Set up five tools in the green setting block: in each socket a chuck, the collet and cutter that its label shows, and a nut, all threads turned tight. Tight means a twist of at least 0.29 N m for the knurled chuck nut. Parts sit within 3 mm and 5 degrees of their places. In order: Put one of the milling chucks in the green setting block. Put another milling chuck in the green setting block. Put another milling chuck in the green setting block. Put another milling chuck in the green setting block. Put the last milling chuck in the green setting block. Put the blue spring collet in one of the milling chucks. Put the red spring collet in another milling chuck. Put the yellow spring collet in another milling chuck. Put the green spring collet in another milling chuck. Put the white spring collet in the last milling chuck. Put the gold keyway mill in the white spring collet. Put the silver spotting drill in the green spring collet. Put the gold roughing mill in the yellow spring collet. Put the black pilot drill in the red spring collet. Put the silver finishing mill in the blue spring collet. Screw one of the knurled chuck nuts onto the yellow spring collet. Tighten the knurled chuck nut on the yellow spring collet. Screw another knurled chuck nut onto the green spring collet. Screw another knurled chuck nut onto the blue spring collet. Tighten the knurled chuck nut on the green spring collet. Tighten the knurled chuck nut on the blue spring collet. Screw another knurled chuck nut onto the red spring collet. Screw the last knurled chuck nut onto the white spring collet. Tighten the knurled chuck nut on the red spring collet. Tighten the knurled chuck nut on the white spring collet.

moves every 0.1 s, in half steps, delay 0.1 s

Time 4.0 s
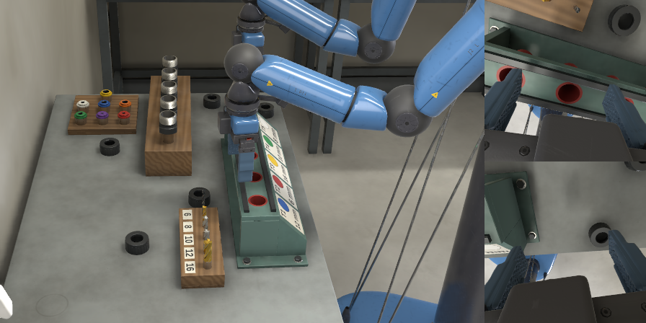C533 R511698657500600500480500598094e585663638 L506698553500600500479500598094e583653537

hold
R494498494500496502500 L511498491
R483498483500490504500 L526494478500500504500
R470496470500480506500 L543492461500500506500
R461494459500470506500 L560488448497500508500
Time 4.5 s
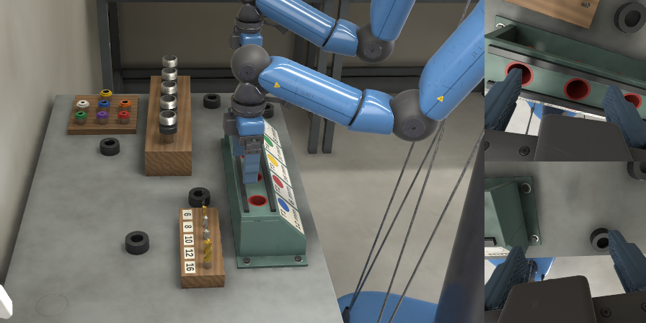C533 R508698654498600500474500597094e585663638 L510697549498600500479500598094e586655536

R457494455498466506500 L569486439497500510500
R457494455498466506464 L571486437497500512500
R459494455498466506500 L571486437497500512500
R461494457496466506500 L571486437497500512500
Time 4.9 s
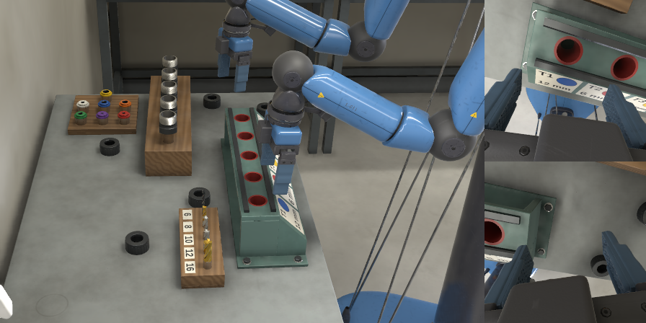C533 R499696644494600498450499587073e579661637 L525694536490599498479500598094e603662530

R463496461496466506500 L571486437497500512500
R465496463496466506500 L571486437495500510500
R467496462496466506500 L569488439495500510500
R465494463496466506500 L566488441497500510500
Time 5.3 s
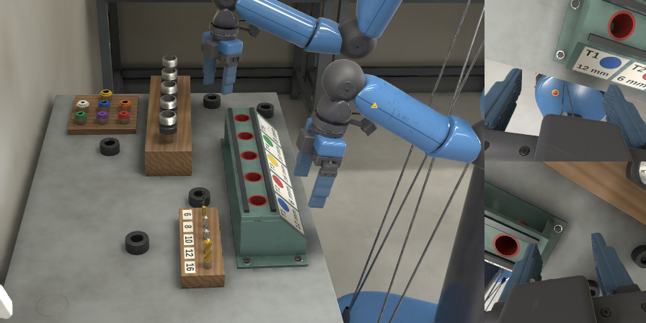C533 R491696635491599492429499571058e573659635 L540691522481598496480500598094e623665528

R467496464496466504500 L554490452
R467496464496466504500 L536492469498498504500
R465496463494466504500 L521496483
R467496462494466504500
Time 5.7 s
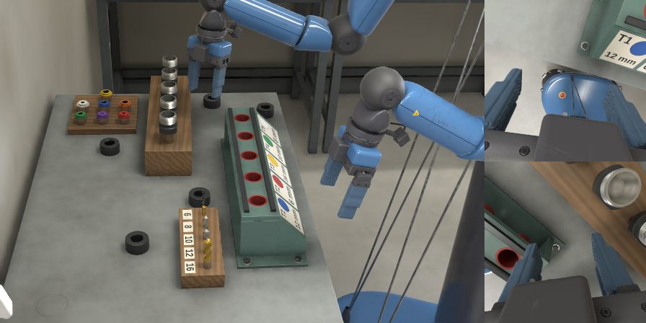C533 R483695627491599487413499549058e567657634 L551689512476597495479500598094e636664530

R467496462494466502500 L500500498
R463494459494466502500
R461494457494466504500
R461494455494466502500
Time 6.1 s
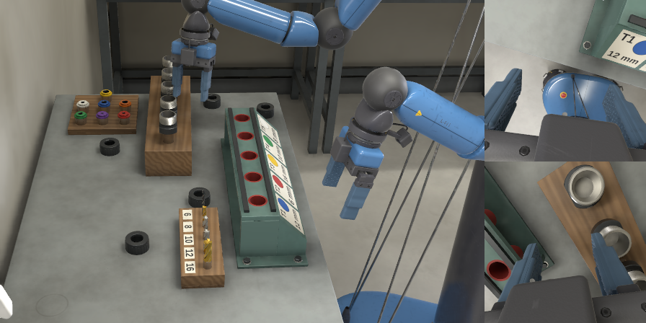C533 R475694618494598480403499524058e558652632 L551689512476597495479500598094e637664530

R461494455494466502500
R459494455494468502500
R467494462496474500500
R476496474498482498500
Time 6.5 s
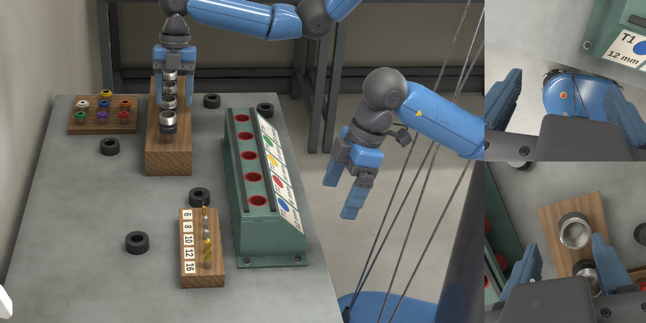C533 R466693608499597475400499499058e547645629 L551689512476597495479500598094e637664530

R489498485498490498500
hold
hold
hold
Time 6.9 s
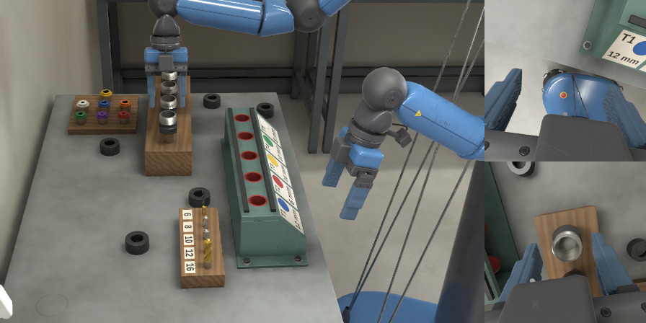C533 R464692605502597474400501493058e542640628 L551689512476597495479500598094e637664530

hold
hold
R498518500
R500536500
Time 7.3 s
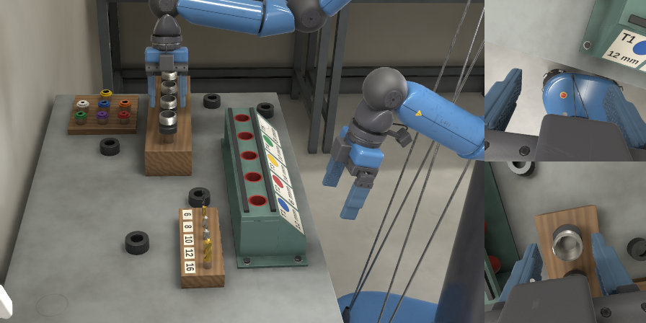C533 R464693605502597474400500493058e542640628 L551689512476597495479500598094e637664530

R502546500
R502550500
R500542500
R500528500
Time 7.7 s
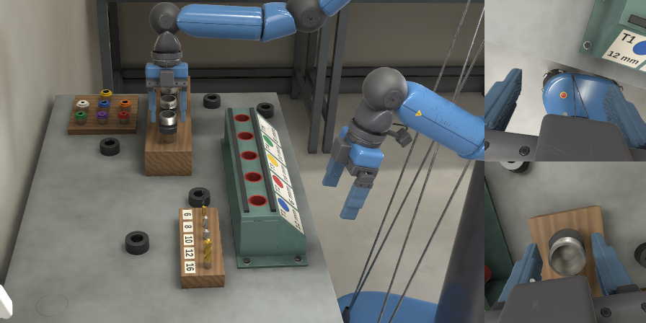C533 R464703605503597474400501493058e542640628 L551689512476597495479500598094e637664530

R500514500 L500500500
hold
hold
R500498500500500502472
hold
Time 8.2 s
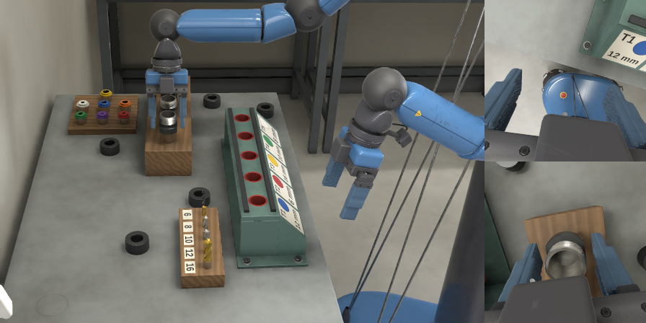C533 R464706605502597474400500493058e542640628 L551689512476597495479500598094e637664530

hold
hold
hold
hold
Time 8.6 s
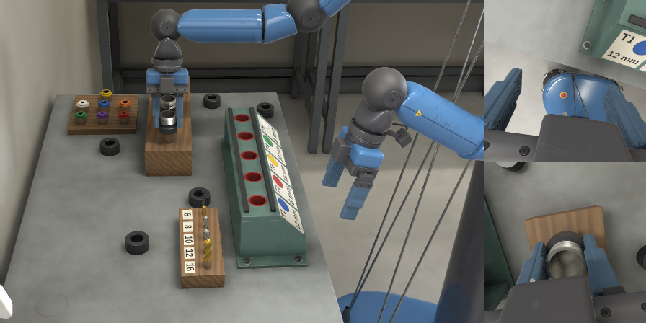C533 R464706605501597474400500493042e542640628 L551689512476597495479500598094e637664530

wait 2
R500476500
R500450500
R498420500
R502396500500500500500
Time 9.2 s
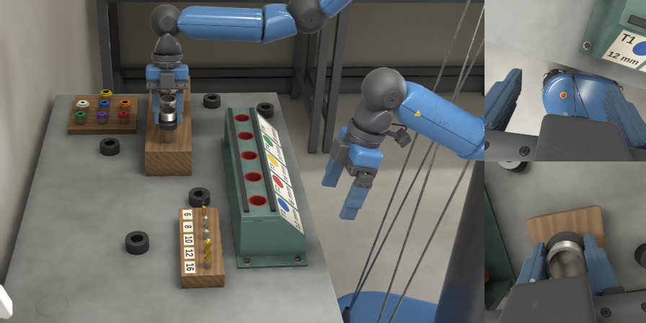C533 R464702605502597474400500493042e543641628 L551689512476597495479500598094e637664530

R502394498500500502500
R505408492
R520432471
R538454449
